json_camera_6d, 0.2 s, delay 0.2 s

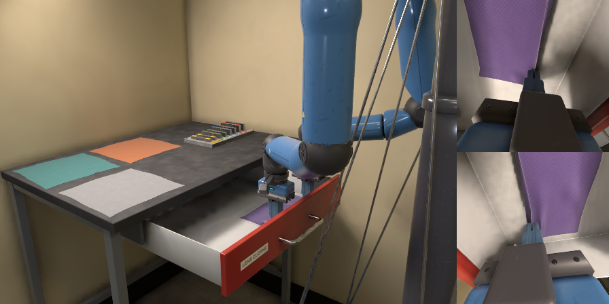R 260 152 1271, 2 96 29, -78 -17 60, 2. L 139 199 1131, 3 95 30, 78 17 -61, 2. Base. Camera 1210, -3 -96 -29
{"right": {"position": [0.260, 0.152, 1.271], "rotation": [-0.628, 0.240, -0.740, -0.778, -0.171, 0.604], "gripper": 0.002}, "left": {"position": [0.139, 0.199, 1.131], "rotation": [0.628, -0.251, 0.736, 0.777, 0.170, -0.606], "gripper": 0.002}, "base": [0.000, 0.000, 0.000]}

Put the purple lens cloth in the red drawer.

{"right": {"position": [0.264, 0.155, 1.269], "rotation": [-0.628, 0.242, -0.740, -0.778, -0.161, 0.607], "gripper": 0.000}, "left": {"position": [0.142, 0.202, 1.129], "rotation": [0.629, -0.246, 0.738, 0.777, 0.164, -0.608], "gripper": 0.000}, "base": [0.000, 0.000, 0.000]}
